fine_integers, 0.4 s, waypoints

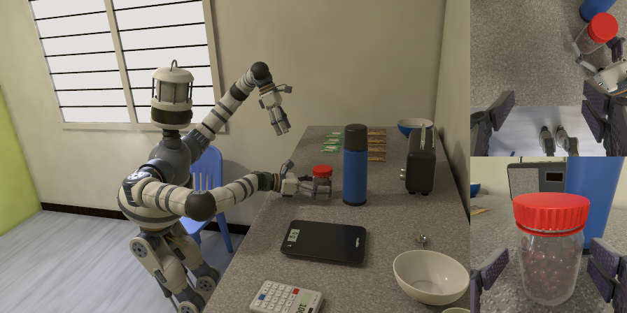R 604 28 41, 90 39 -20, 40 -92 1, 95. L 450 165 202, 39 -10 -92, 1 -99 11, 83. Camera 786 -1147 655, -36 85 -38, 93 35 -10
60404,2783,4055,-22112,-4718,-18029,9548,45004,16478,20248,29748,454,5968,8276

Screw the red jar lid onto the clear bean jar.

54547,170,6242,-22113,-4711,-18039,9547,44970,16456,20266,29751,457,5974,8277
